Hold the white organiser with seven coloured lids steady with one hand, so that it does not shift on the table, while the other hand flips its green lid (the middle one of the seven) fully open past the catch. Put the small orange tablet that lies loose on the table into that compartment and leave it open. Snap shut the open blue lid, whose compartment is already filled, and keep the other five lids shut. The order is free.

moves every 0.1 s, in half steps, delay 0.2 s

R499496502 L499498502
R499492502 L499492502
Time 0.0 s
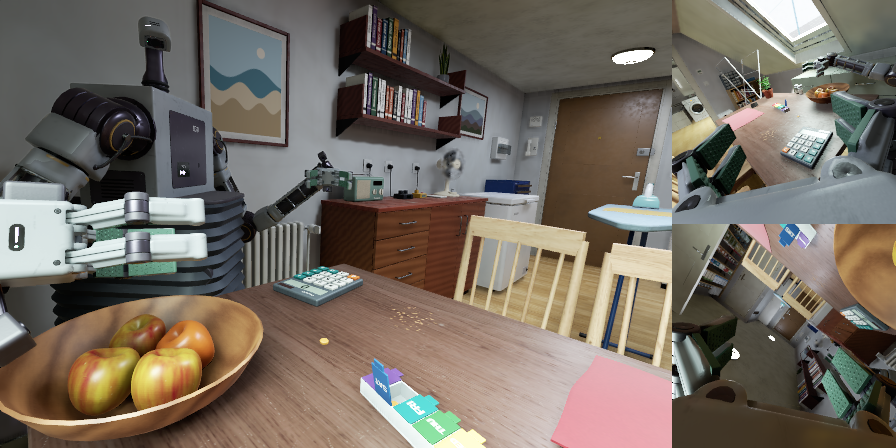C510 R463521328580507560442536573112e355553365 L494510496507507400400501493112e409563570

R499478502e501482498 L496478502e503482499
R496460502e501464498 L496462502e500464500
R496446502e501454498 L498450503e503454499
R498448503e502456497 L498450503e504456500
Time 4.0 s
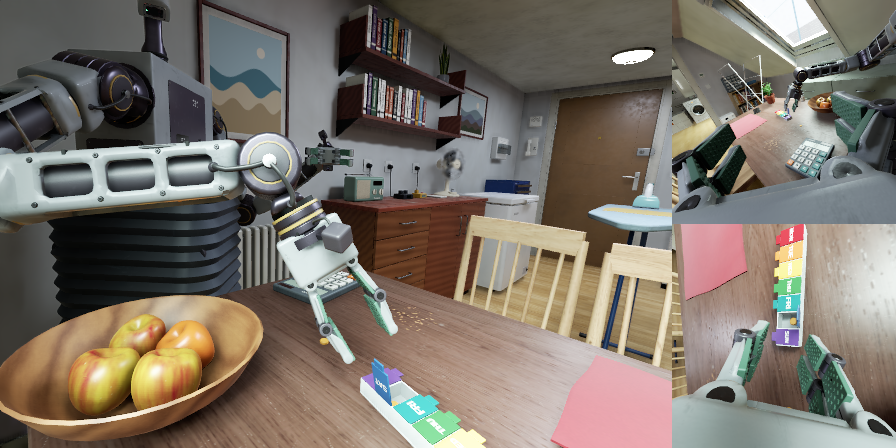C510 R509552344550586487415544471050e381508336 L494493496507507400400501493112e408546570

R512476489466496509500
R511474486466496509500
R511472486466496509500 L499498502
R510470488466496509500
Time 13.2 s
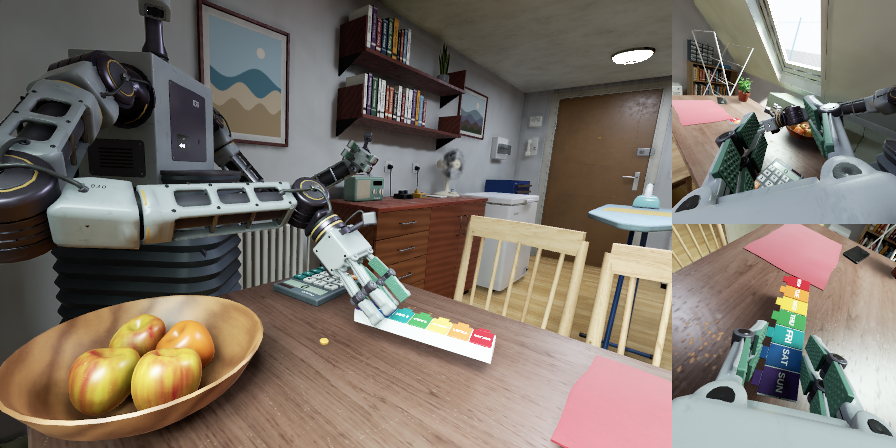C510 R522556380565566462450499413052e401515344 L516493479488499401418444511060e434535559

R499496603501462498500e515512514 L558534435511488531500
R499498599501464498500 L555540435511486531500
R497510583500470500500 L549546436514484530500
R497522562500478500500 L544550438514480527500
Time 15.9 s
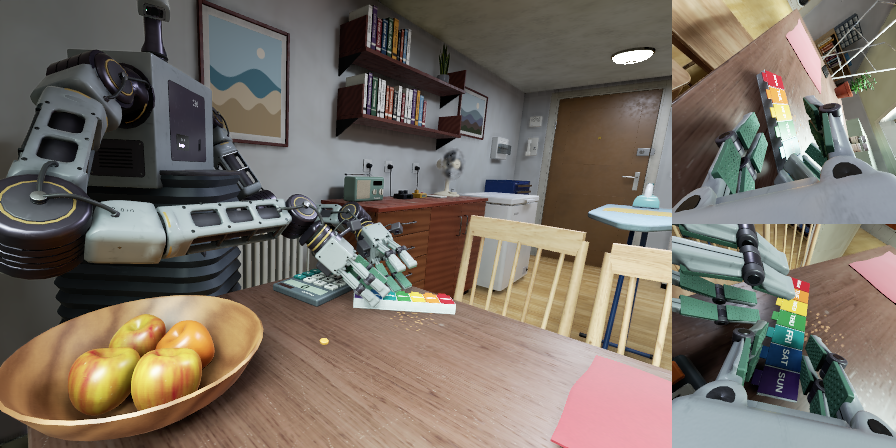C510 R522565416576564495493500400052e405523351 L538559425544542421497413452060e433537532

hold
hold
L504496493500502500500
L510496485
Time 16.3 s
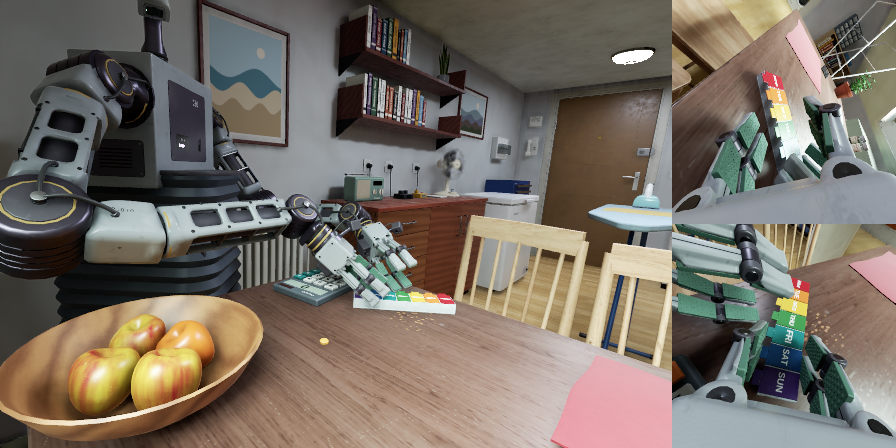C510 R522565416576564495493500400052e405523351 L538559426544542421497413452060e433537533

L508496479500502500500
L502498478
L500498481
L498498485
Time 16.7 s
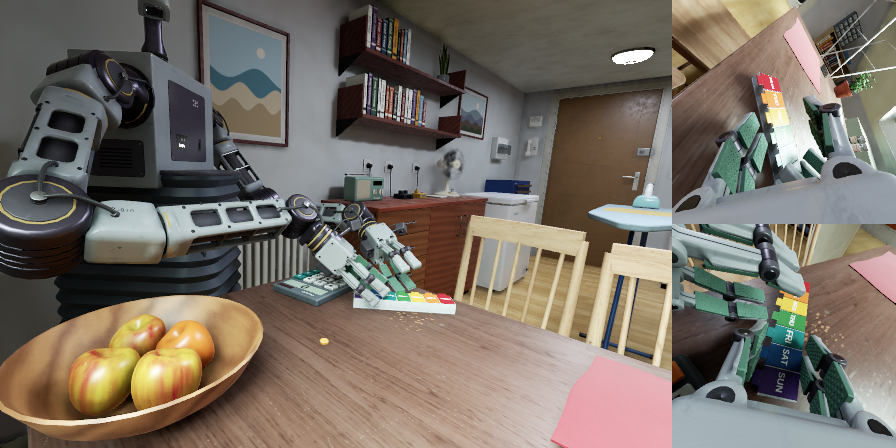C510 R522565416576564495493500400052e405523351 L540559422542542420496413452060e435535529

L496498491
hold
L498494499
hold
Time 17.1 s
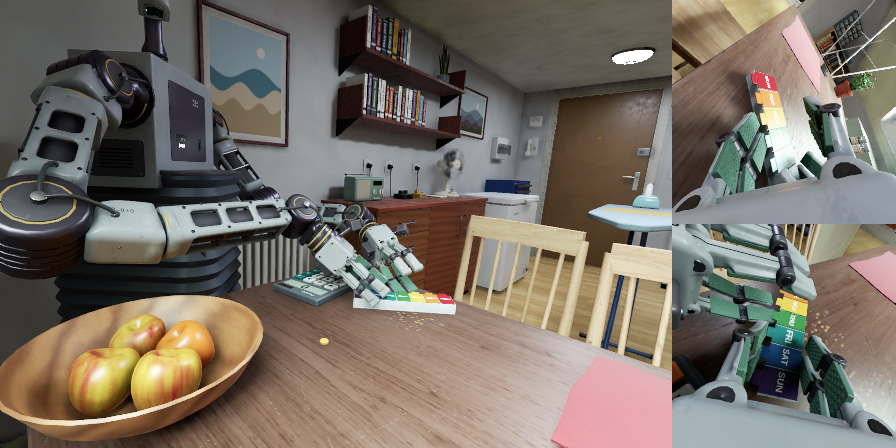C510 R522565416576564495493500400052e405523351 L540559419542543420496413451060e436534527

hold
R497522501500500504500
R497530501500500507500
R498538499501500510500 L498488499
R498544499500500512500 L499482497
L500474496
R497544501 L500474496
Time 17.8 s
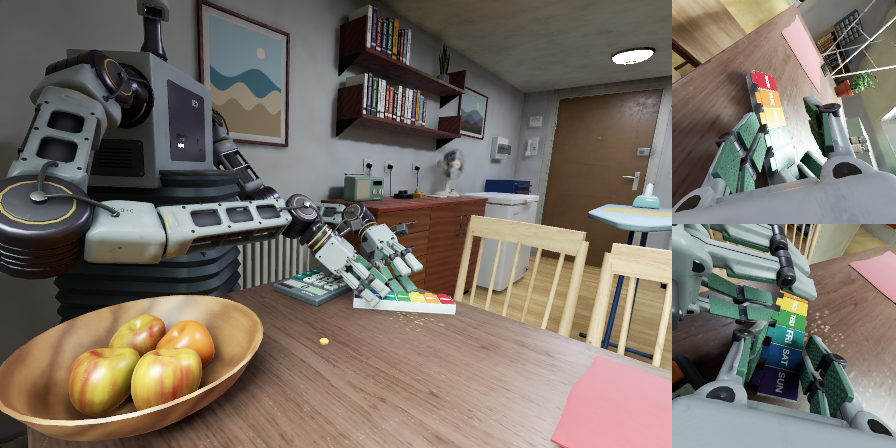C510 R522565416576565495493500400052e405523351 L540559420542543420496413451060e436534527

L500480500
L499484502
L501490503
hold
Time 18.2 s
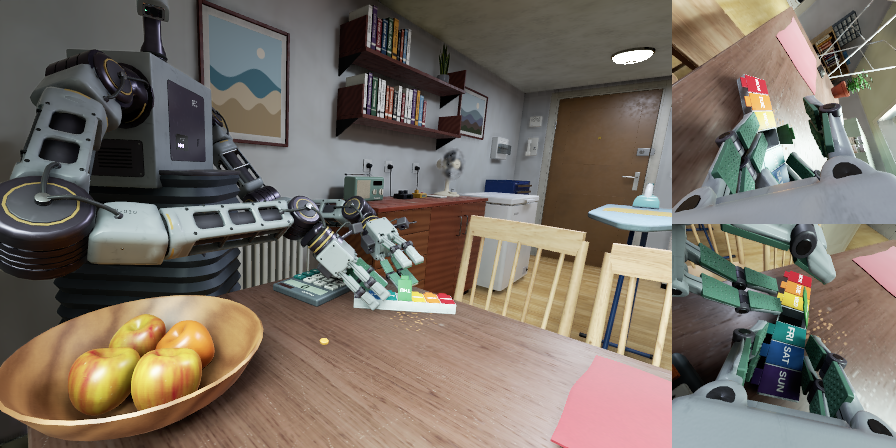C510 R522567416575566495493499400051e405523352 L540554419542543420496413451060e437533527

hold
hold
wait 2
L502500501
hold
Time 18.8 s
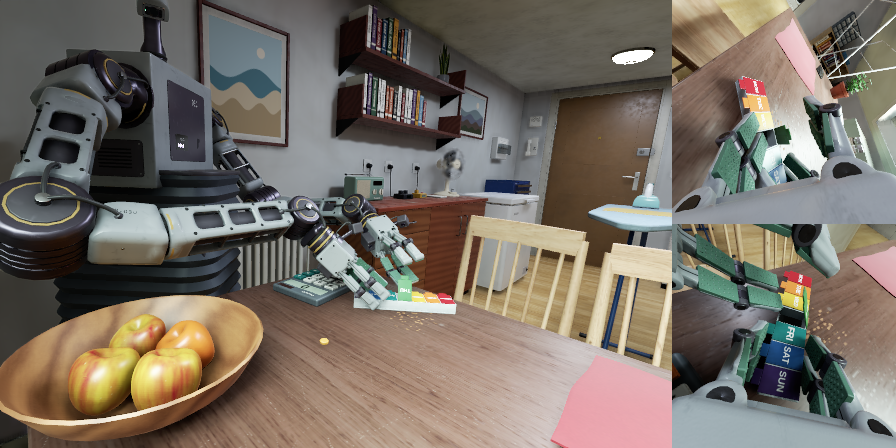C510 R522567416575566495493499400051e405523351 L540553419542542420496413451060e437533527

hold
hold
L499492494499502502500
L501486487499504502500
L503478476501506503500
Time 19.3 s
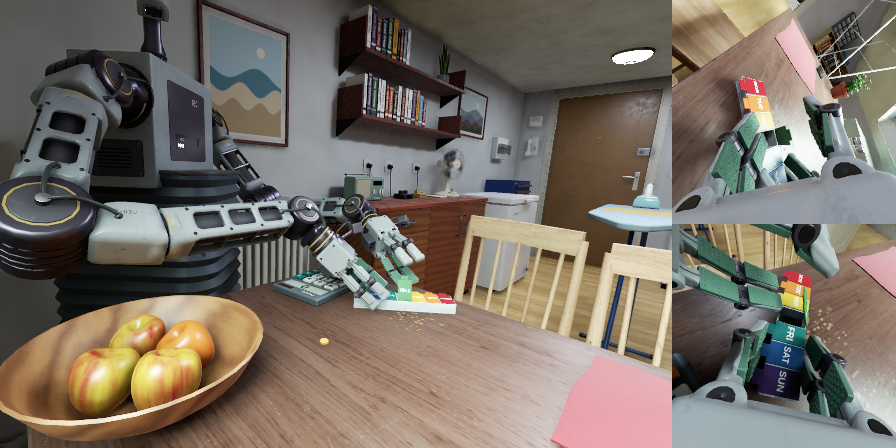C510 R522567416575566495493499400051e405523351 L540553419542543420496413452060e437533527

L503476469501508506500
L506478461500512507500
L507490459500512507500
L506496461500512507500
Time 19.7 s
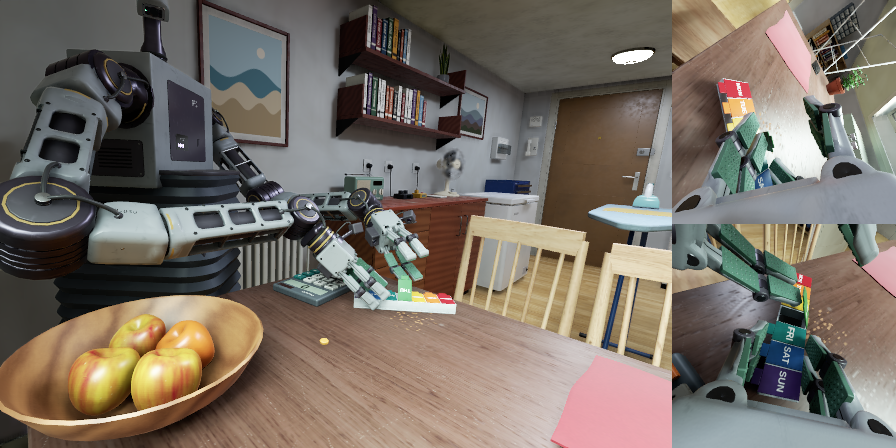C510 R522567416575566495493499400051e405523351 L541549413537544418496413452060e440529524

L504500467501512506500
L503500473500510504500
L503500481500506504500
hold
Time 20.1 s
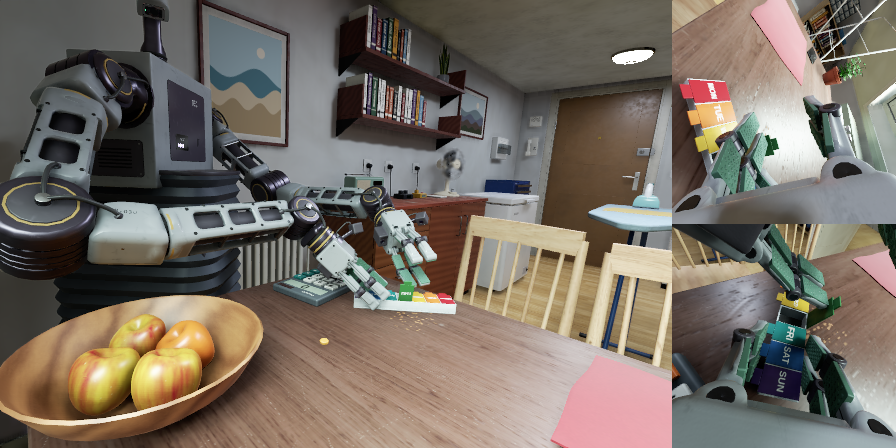C510 R522567416575566495493499400051e405523351 L542549404526546415496413452060e447518513

L498500492
R496532502501498506500
hold
hold
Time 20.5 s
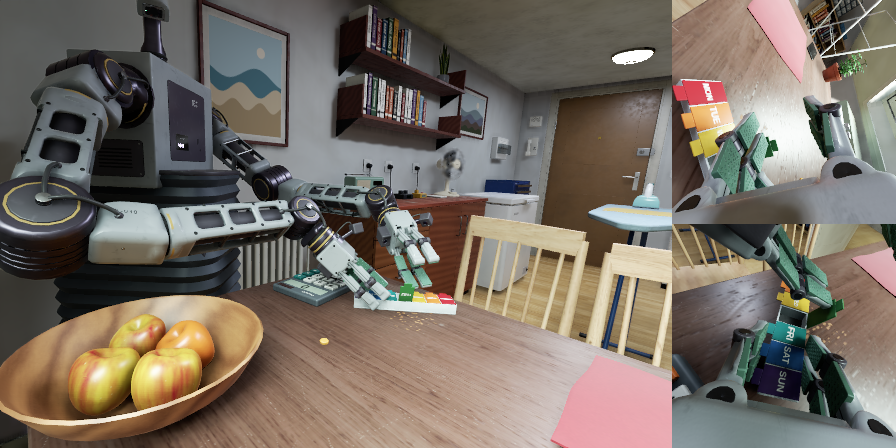C510 R522567416575566494493500400051e405523352 L543549403524547415496413451060e448515512

R496520502500498504500 L496494502
R496506502501498503500 L493486515
R496488502500500500500e506490494 L488476535
R496466500e508486491 L480464554498500499500
R497448489500504500500 L474452564
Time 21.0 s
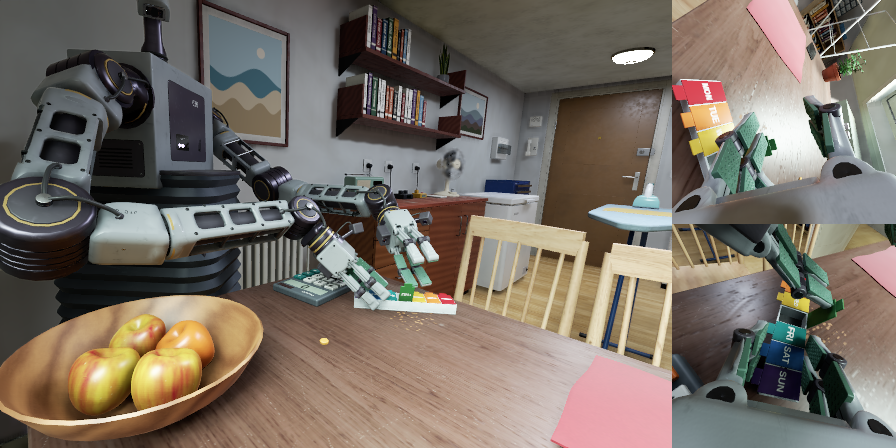C510 R522567416575566494493499400051e406523351 L542548405524547415496413451060e447520517

R495450473500510500500 L469446568
R497466448499520497500 L469444568
R498484428498526499500 L470448566
R499494412500530500500 L473452561
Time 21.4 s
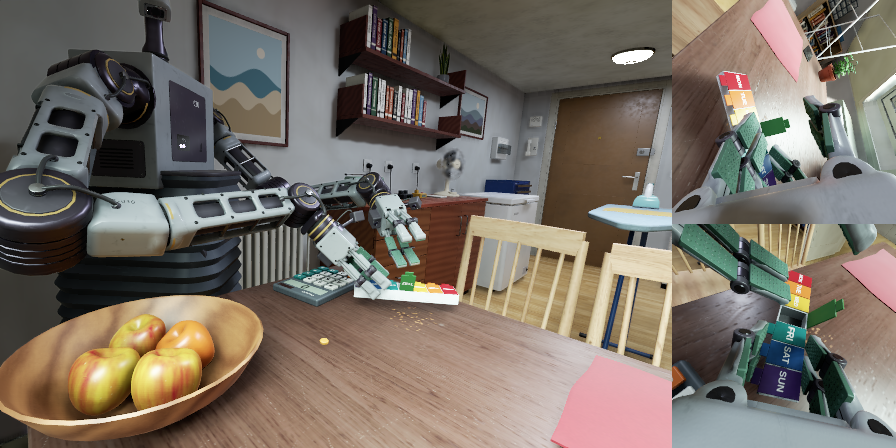C510 R522558411574566490487500401051e405520348 L537538418525546415496413452060e444528531

R497498404500534500500e490486486 L476456553
R496498401500536500500e493486489 L482466540
R498496402500536500500e495490492 L486478526
R495496402498536499500e496494495 L492488514
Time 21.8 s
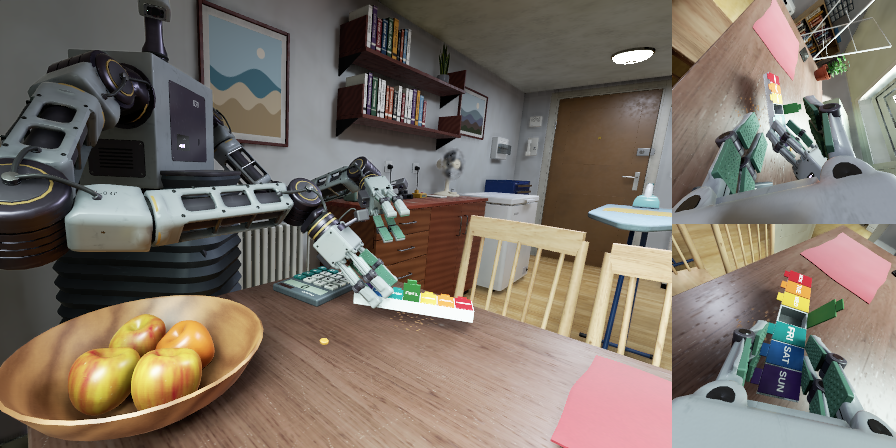C510 R522558391570566473464500407051e402516344 L531529430525546415496412452060e442530541

R495496402498536499500e498496496
R496496401500536500500e502496497 L499496502
R496496401500536500500
R495494402498536499500
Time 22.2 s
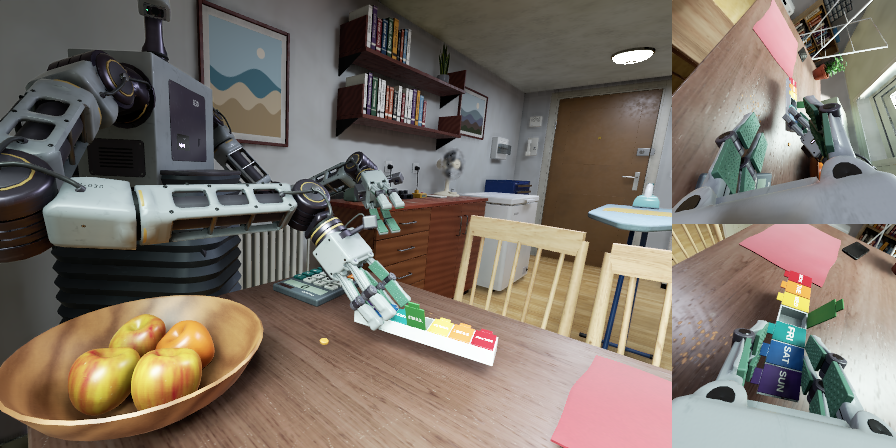C510 R522558369560566456441500419051e401514343 L530527432524546415496412452060e441531542

R496496405498534499500
R497500411500532500500
R496506420500530500500
R496522450500520500500e512508510
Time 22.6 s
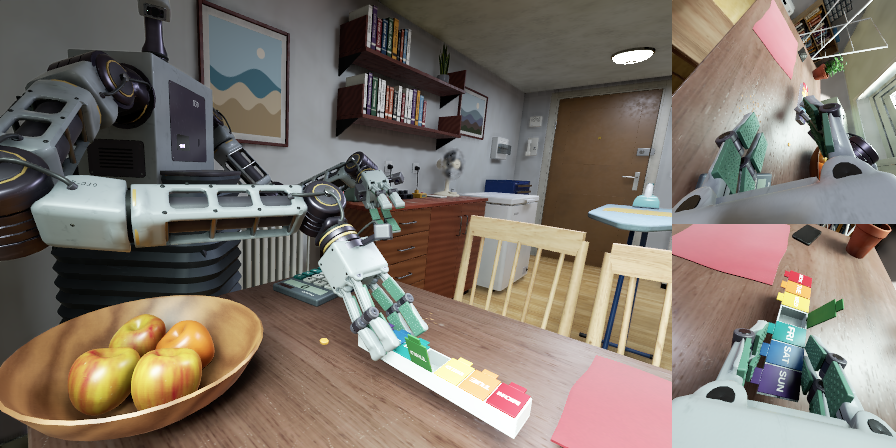C510 R521558348546566441422500438051e402514343 L530527432524546414496412452060e442531542

R497536479498508499500e508510510
R498532496498502499500
R497522501500500500520
R498510503
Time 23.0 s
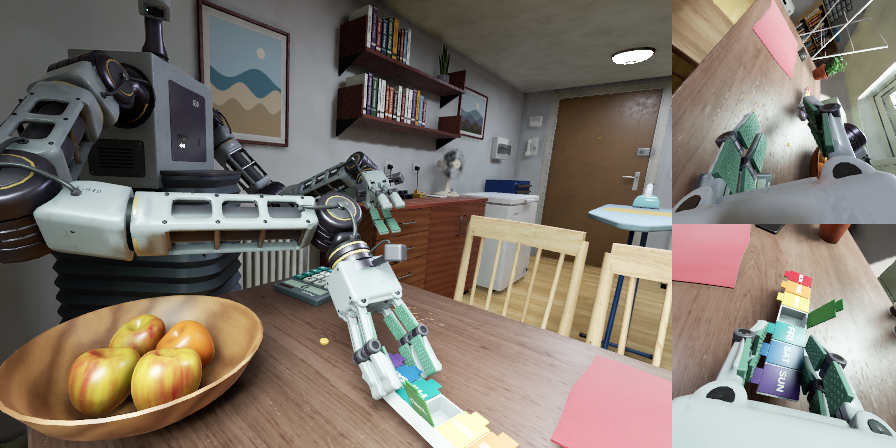C510 R521564338539566436414500448051e403516344 L530527432524546414496412452060e442531542

R498502503
hold
hold
hold
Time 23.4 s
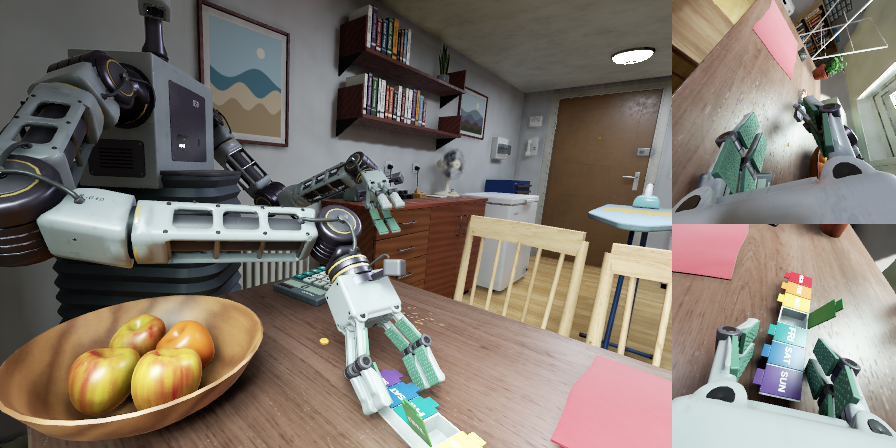C510 R521567338539566436415500448071e403517345 L530527432524546414496412452060e442531542

R496494502
R495484504
R496470507
R493454512
R487442520500500500475
R473450535500496500500
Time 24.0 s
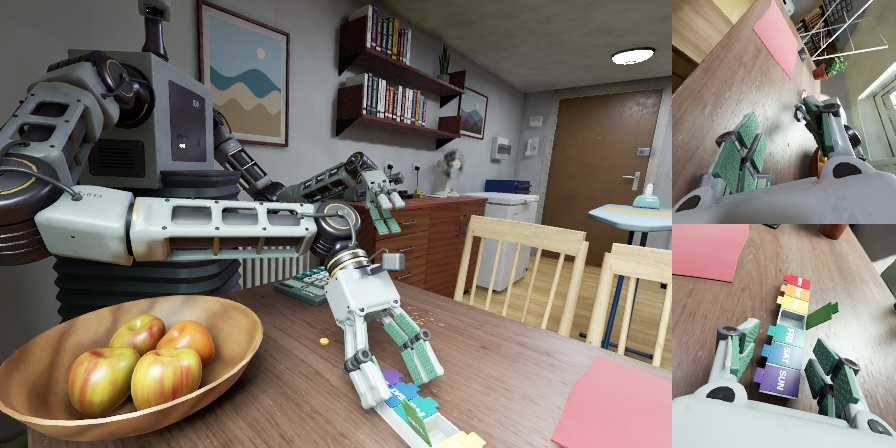C510 R520563339539567436415500448071e402515344 L530527432524546414496412452060e442531542

R463468552500494500500
R452484569502494501500e484494492
R446492579502492501500e483496494
R441496586501490503500e483502497
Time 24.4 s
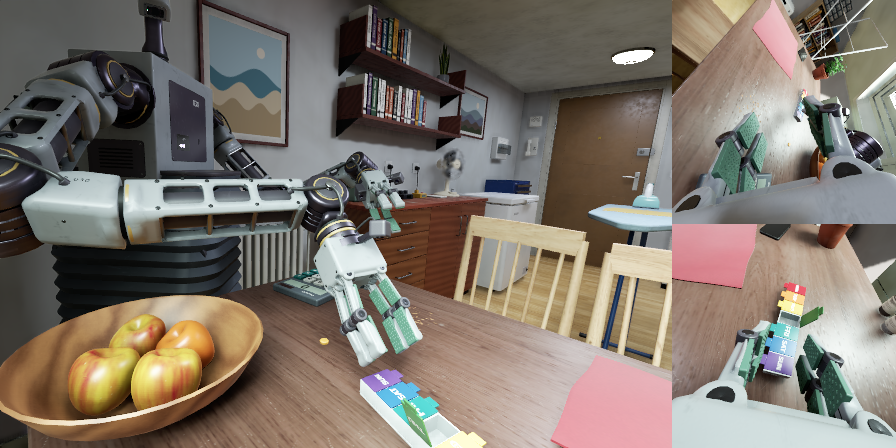C510 R514554348541567438416500445046e399512341 L530527432524546414496412452060e441531542

R440498585501490503500
R444498578503492502500
R452498569503492502500
R465498551
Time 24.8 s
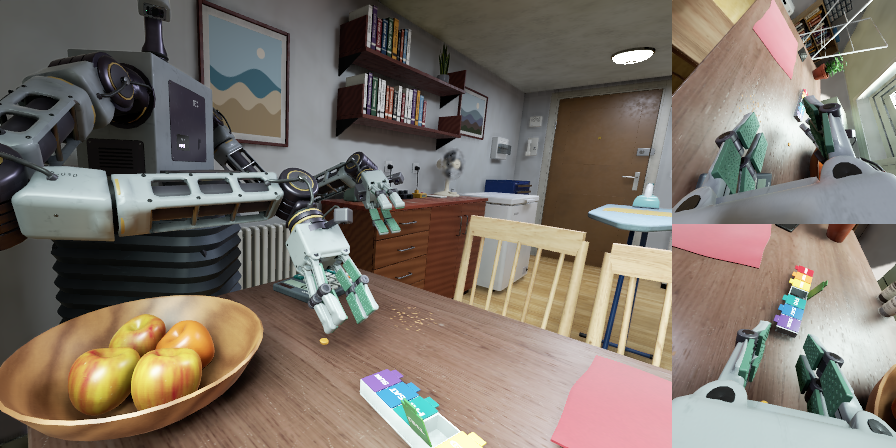C510 R502553365544568442421500439046e394513340 L530527432524546414496412452060e442531542

R477498533500498500500
R489498517
hold
hold
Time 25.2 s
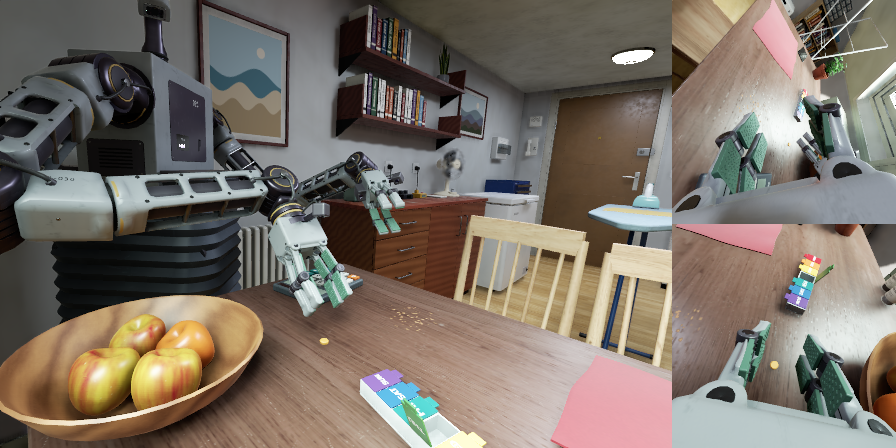C510 R495554375546569444423500437046e393514341 L530527432524546414496412452060e442531542

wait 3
L496496502
hold
L498496503
L498496503
hold
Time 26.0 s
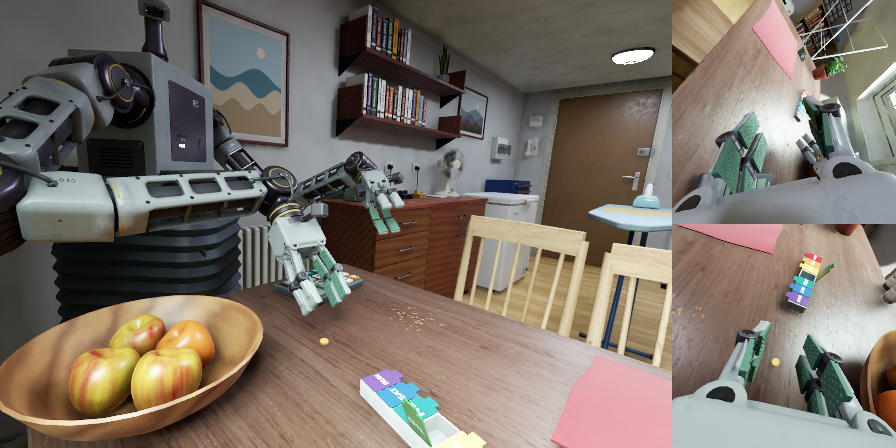C510 R495554375546569444422500437046e393514341 L530527433524546414496412452060e442531543

hold
R501508498500500500482
R502520497
R504536493
R505544492
R503538495e501504503
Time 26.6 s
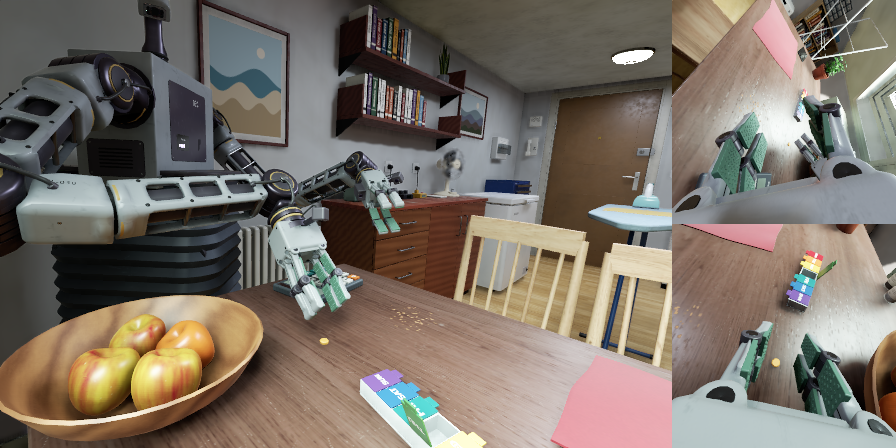C510 R496557374546569444422500437027e393516342 L530527433524546414496412452060e442531543

R501524498e502502501
R500516500
R499514502
R497506501
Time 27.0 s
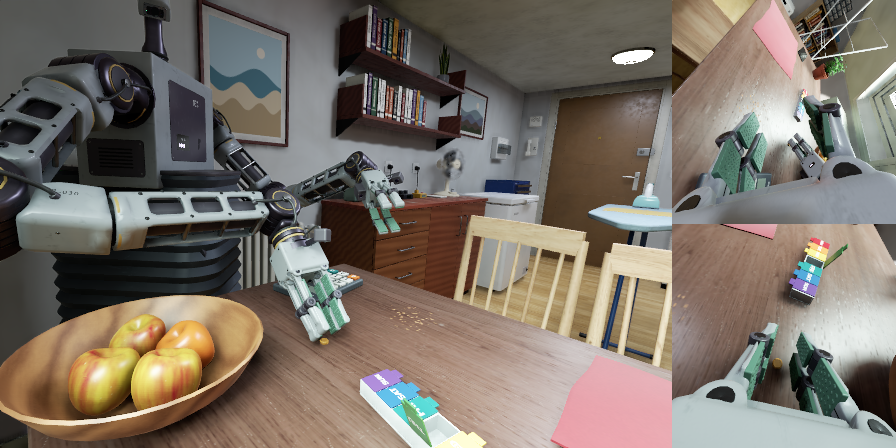C510 R497565373546569444422500437028e393517342 L530527433524546414496412452060e441531543

hold
hold
R495496504
R494492506500500500484
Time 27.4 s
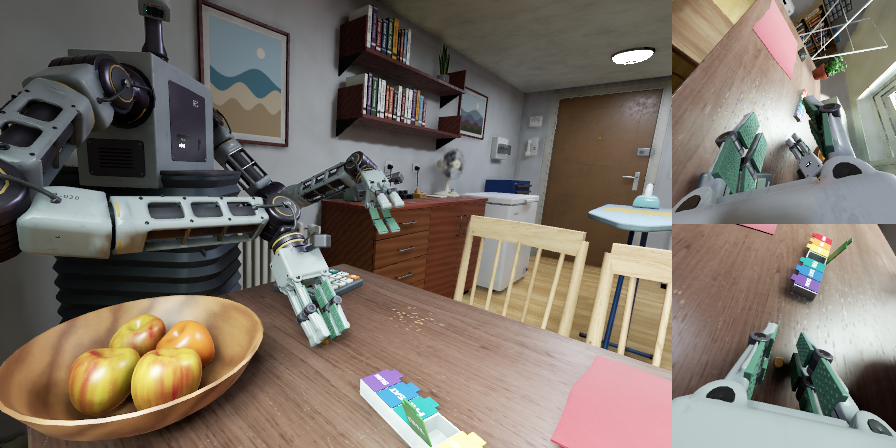C510 R497567373546569444423500437028e392517342 L530527433524546414496412452060e442531543

hold
hold
hold
hold
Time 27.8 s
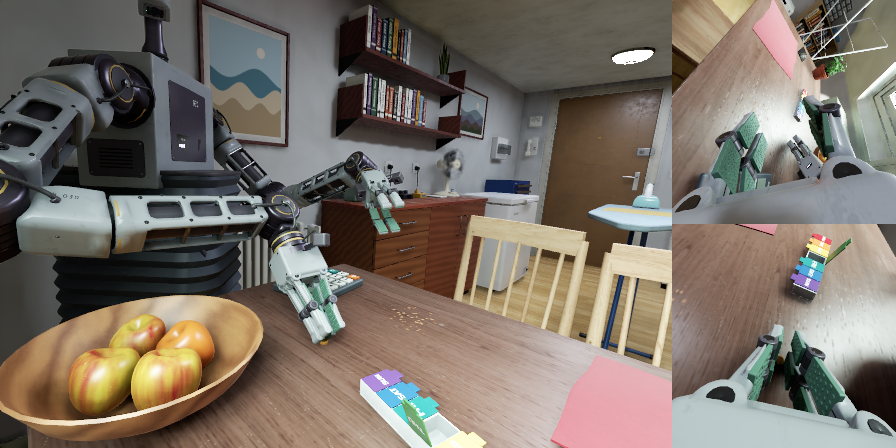C510 R496566373546569444423500437012e392517342 L530527433524546414496412452060e442531543

hold
hold
hold
R498496503500500500510
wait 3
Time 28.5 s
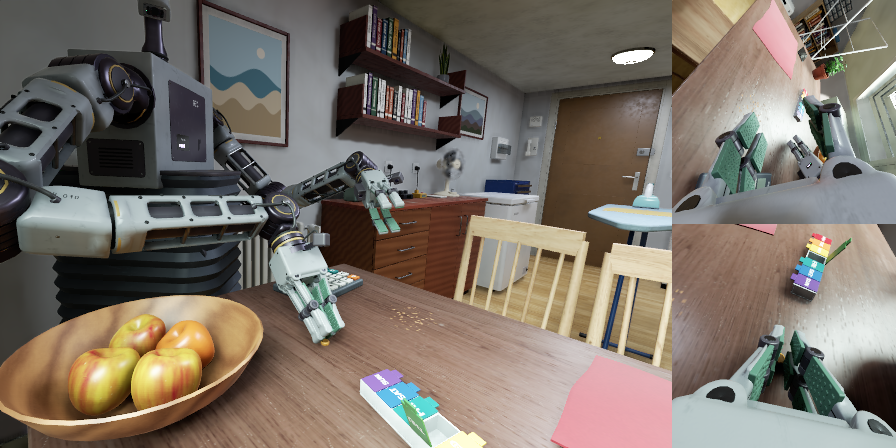C510 R496566374546569444423500437019e392517343 L530527433524546414496412452060e441531543

R498498499
R500500496
R502502497
R501500498
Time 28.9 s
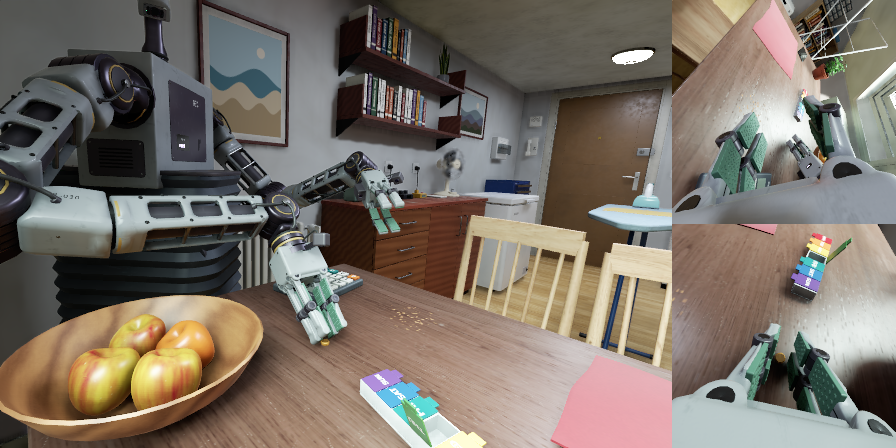C510 R497566373546569444423500437022e392517342 L530527433524546414496412452060e442531543

hold
R499498502500500500489
hold
hold
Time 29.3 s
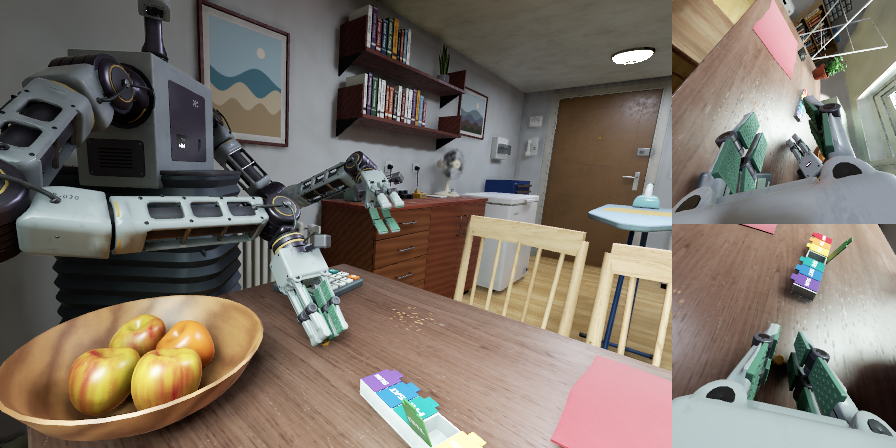C510 R497567373546569444423500437022e392517342 L530527433524546414496412452060e442531543

R497498501
hold
hold
R497486501
R500472500
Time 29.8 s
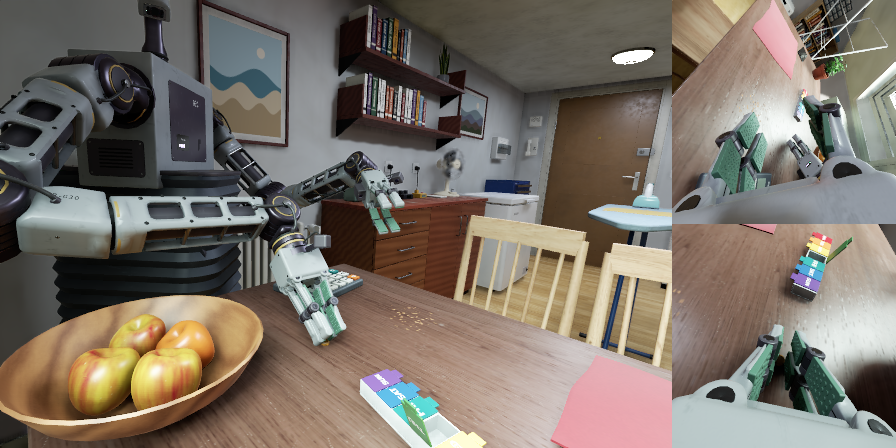C510 R497567373546569444423500437014e392517342 L530527433524546414496412452060e442531543

R502450497
R505438492
R521446471500506500500
R537462448498510499500
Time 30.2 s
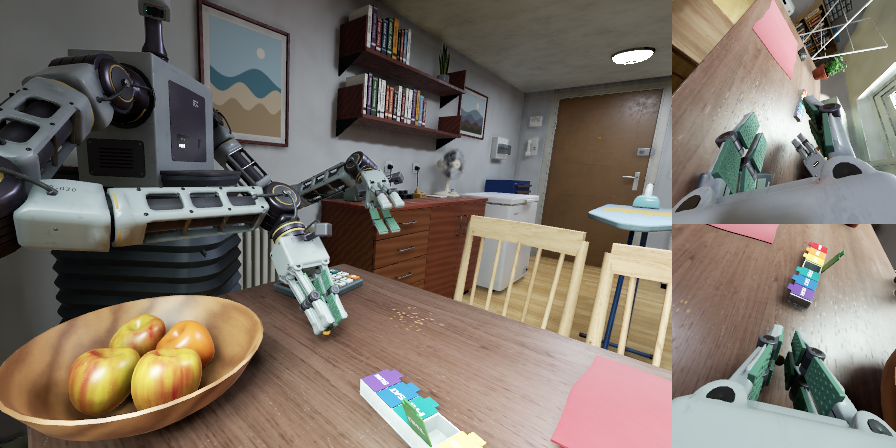C510 R498558372546569444423500437014e393514341 L530527433524546414496412452060e442531543

R550478432498512499500
R555486424498514499500e532498506
R557488420498514499500
R556486422498512499500
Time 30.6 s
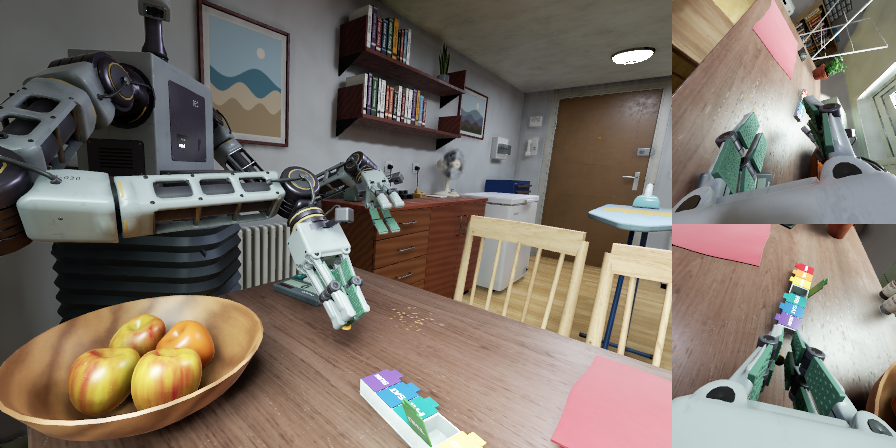C510 R508553357540569440417500444014e398513341 L530527433524546415496412452060e442531543

R555486424499514497500
R556488422498514499500
R555490424497512498500
R550492428497512498500
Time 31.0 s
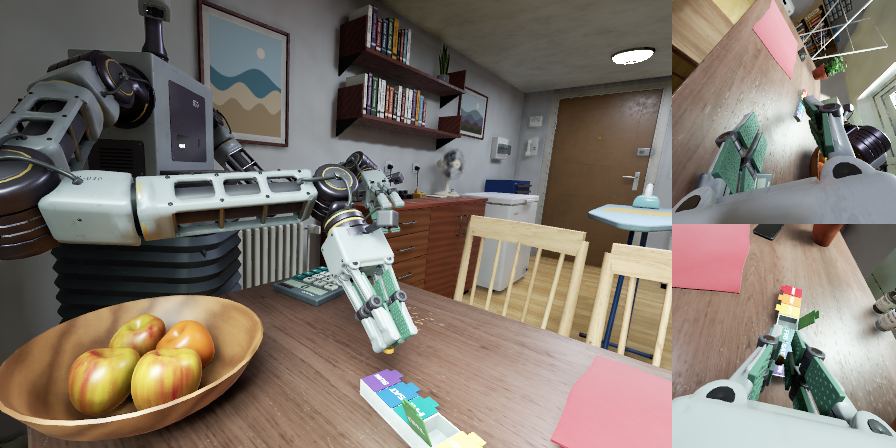C510 R521551340534568435412499453014e406514344 L530527433524546414496412452060e441531543

R534504441498510499500
R515516457498506499500
R499522476
R492520490e497498498
